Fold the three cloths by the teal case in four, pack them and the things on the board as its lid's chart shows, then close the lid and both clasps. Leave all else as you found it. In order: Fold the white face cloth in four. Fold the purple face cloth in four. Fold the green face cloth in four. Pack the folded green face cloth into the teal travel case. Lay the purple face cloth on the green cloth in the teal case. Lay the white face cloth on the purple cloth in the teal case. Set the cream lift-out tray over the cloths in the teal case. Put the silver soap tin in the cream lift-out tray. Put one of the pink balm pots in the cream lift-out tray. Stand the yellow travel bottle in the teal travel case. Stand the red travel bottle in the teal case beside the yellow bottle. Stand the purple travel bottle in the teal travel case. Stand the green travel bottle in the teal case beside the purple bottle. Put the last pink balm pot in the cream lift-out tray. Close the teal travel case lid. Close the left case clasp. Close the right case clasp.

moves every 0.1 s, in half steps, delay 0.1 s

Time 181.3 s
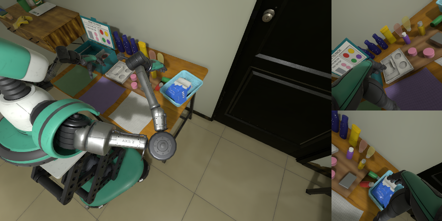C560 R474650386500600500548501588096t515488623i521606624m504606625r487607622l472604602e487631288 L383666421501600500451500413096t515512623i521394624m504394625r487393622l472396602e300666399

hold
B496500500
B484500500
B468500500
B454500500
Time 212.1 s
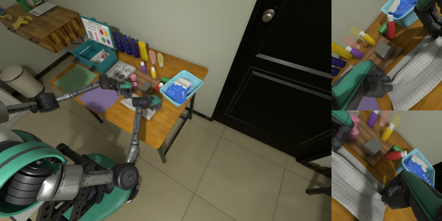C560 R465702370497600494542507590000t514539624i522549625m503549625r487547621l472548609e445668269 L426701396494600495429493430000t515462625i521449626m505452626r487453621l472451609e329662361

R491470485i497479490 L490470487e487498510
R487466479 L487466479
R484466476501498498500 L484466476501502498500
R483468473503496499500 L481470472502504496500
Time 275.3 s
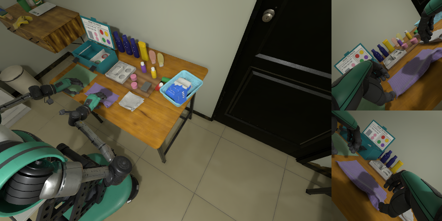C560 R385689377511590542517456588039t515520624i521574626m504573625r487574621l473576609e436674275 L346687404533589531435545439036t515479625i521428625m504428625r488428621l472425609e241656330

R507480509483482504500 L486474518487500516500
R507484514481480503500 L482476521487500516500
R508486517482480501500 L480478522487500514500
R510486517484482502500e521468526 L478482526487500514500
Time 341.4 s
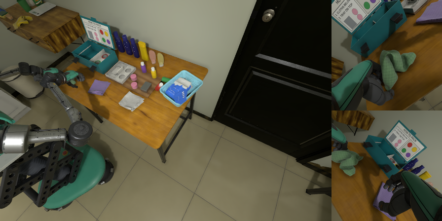C560 R346679409502599514515485598034t515522625i521571625m504571625r487571622l473573609e392656312 L294702438500600500439500421026t515474624i521433625m504433625r487434621l472431609e197656391

Lt500497500i500504500m500504500r500504500l500505500
Lt500497500i500504500m500505500r500504500l500506500
Lt500497500i500505500m500505500r500504500l500506500
Lt500496500i500505500m500505500r500504500l500506500
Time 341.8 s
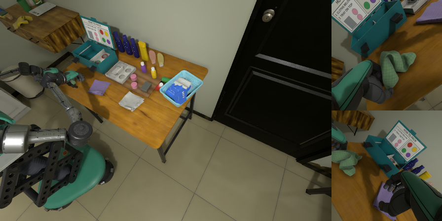C560 R346679409502599514515485598034t515522625i521571625m504571625r487571622l473573609e392656312 L294702438500600500439500421017t515470624i521437625m504438625r487439621l472438609e197656391

Lt500496500i500505500m500505500r500504500l500506500
Lt500496500i500505500m500505500r500505500l500506500
Lt500496500i500505500m500505500r500505500l501506500
Lt500496500i500506500m500505500r500505500l501506500
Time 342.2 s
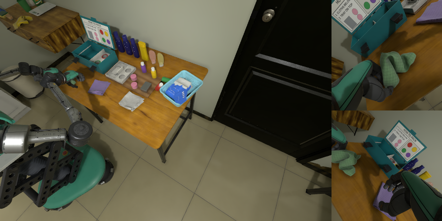C560 R346679409502599514515485598034t515522625i521571625m504571625r487571622l473573609e392656312 L294702438500600500439500421006t515465624i521444626m504445625r487445621l472447610e197656391

Lt500496500i500506500m500505500r500505500
Lt500495500i500506499m500505500r500505500
Lt500495500i500507498m500506500r501505500
Lt500494499
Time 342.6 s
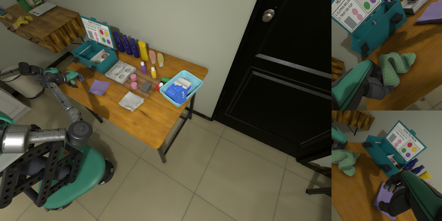C560 R346679409502599514515485598034t515522625i521571625m504571625r487571622l473573609e392656312 L294702438500600500439500421000t515463625i521448626m504449626r487450622l473451610e197656391

Lt500491497i499506498m500504498
Lt502477491i498513495m501507496r500501500
L500502500t503465483i497520491m501510493
Lt504463481i497521490m501511494
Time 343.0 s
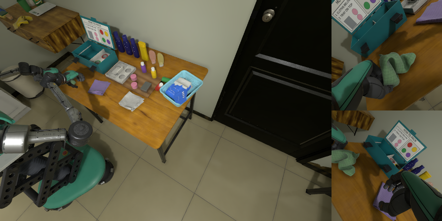C560 R346679409502599514515485598034t515522625i521571625m504571625r487571622l473573609e392656312 L294702438500600500439500421000t516462625i521449626m504451626r488453622l473451610e197656391

Lt504463481i497521490
hold
Lt504464481
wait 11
R493502506497500501500t500502500r500497500l500498500 L497492501
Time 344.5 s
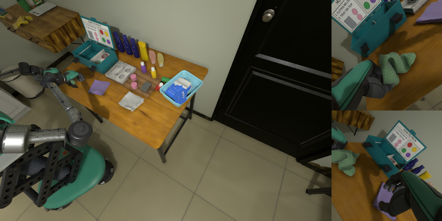C560 R346679409502599514515485598034t515522625i521571625m504571625r487571622l473573609e392656312 L294702438500600500439500421000t516460624i522449626m503453626r488453622l473451610e197656391

R484504513496502500500t500507499i500497500m500499500 L497484503
R474504521493502501500t500503500i500498500m500498500l500498500 L492476508
R467506527493504501500t500505499i500498499m500499500 L489470511
R463506530493504501500t501509498i500495499m500497500 L487470514500502500500
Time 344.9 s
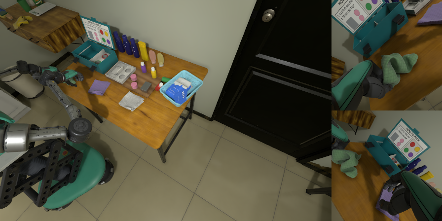C560 R342680412502599511516489598028t515527624i521569625m504570625r487569622l472571609e390657316 L293699439500600500439500420000t516460624i522449626m503453626r488453622l473451610e197654392

R463508530490504502500t500498500i500499500m500499500 L485472515502506501500
R464506528490504502500i500501501 L481476518502508501500
R464506528493504501500 L481478520500510500500
R464506528493504501500 L478482521500512500500
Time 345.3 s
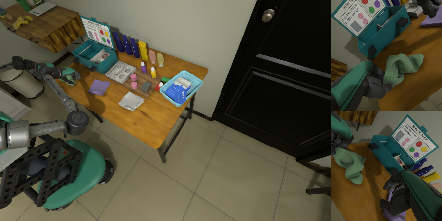C560 R334682418500600504520496598027t515526624i521568626m504569625r487569622l472571609e381659329 L289693443500600500435500424000t516459624i522448626m503453626r488453622l473451610e193649393

R466506529493504501500 L477484523500512500500
R470506524493502501500 L478488521500508500500
R478504517496502500500 L484492517500506500500
R490500509 L492496508
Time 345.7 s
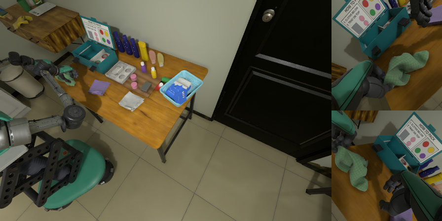C560 R328683423500600499522501598028t515525624i521568626m504569625r487569622l472571609e376659335 L285690447500600501431500428000t516459624i522448626m503453625r488453622l473451610e191645393

hold
hold
hold
R490506502500498500500
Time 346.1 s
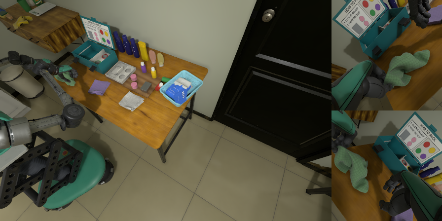C560 R327683424500600499522501597028t515525624i521568626m504569625r487569622l472571609e374658337 L284690448500600501430500429000t516459624i522448626m503453625r488453622l473451610e190644393

R481512505500496500500e495498507
R472520510500492500500
R467524512500490500500
R467532512501488503500
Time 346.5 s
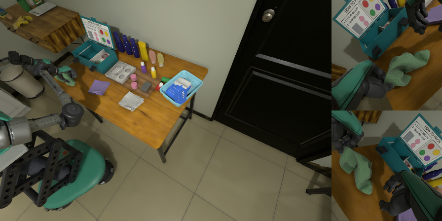C560 R323686425500600499518501598028t515525624i521568626m504569625r487569622l472571609e373658338 L284690448500600501430500429000t516459624i522448626m503453625r488453622l473451610e190644393

R470534509502488501500
R476538510500492500500
R481538509500494500500
R486544507
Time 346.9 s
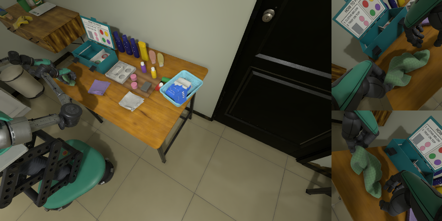C560 R317694427500600498511502599028t515525624i521568626m504569625r487569622l472571609e369660339 L284690448500600501430500429000t516459624i522448626m503453625r488453622l473451610e190644393

R490544504
R496536500
R500526500
R501514498
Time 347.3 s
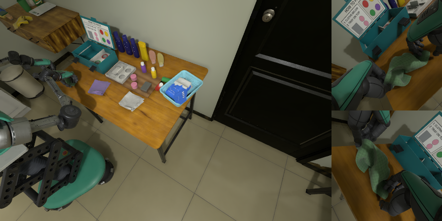C560 R315702428499600499510501599028t515525624i521568626m504569625r487569622l472571609e367663338 L284690448500600501430500429000t516459624i522448626m503453625r488453622l473451610e190644393

R500506500
hold
hold
Rt500502500i500497500m500498500r500496500l500497500
Rt500504500i500495500m500496500r500494500l500495500
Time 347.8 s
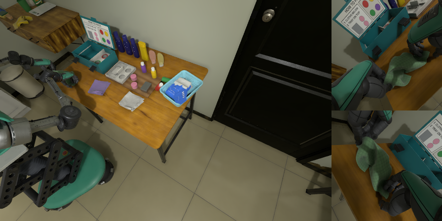C560 R315703428499600499510501599028t515525624i521568626m504568625r487568622l472570609e367663338 L284690448500600501430500429000t516459624i522448626m503453625r488453622l473451610e190644393

Ri500494500m500496500r500494500l500495500
R501502498t500504500i500494500m500495500r500494499l500495500
Rt500503500i500494500m500495500r500494499l500495500
Rt500503500i500494499m500495500r500494500l500495500
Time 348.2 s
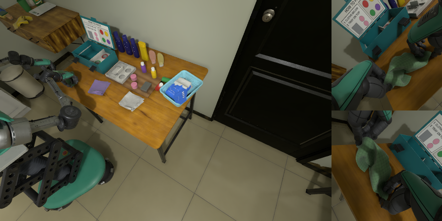C560 R315703428499600499510501599018t515530624i521562626m504563625r487561622l472565609e367663338 L284690448500600501430500429000t516459624i522448626m503453625r488453622l473451610e190644393

Rt500503500i500494499m500495500r500495500l500495500
Rt500504500i500494500m500495500r500495500l500495500
Rt500504500m500495500r500495500l500495500
Rt500504500i500495500m500495500r500495500l500495500
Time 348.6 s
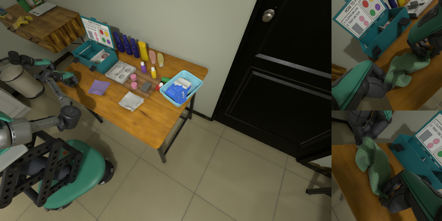C560 R315703428499600499510501599009t515533624i521556626m504557625r487554622l472558609e367663338 L284690448500600501430500429000t516459624i522448626m503453625r488453622l473451610e190644393

Rt500506500i500493499m500495500r501495500l501495500
Rt500507500i500496499m500495500r501495500l501495500
Rt500503499i500498499m500494500l500495500
Rm500494500l500496500
